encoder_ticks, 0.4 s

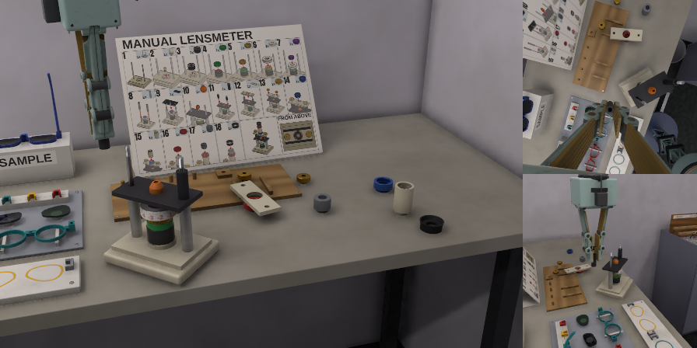R joints -36 35 106 1 38 -127, 634 441 205, 1 1 -100, -31 -95 -2, 16. Torso joints 203. Base. Camera 194 -435 547, 61 67 -42, 74 -67 -1
1639,2445,3251,2054,2485,608,16,203,0,0,2048

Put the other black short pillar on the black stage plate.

1689,2391,3295,2047,2506,562,0,203,0,0,2048
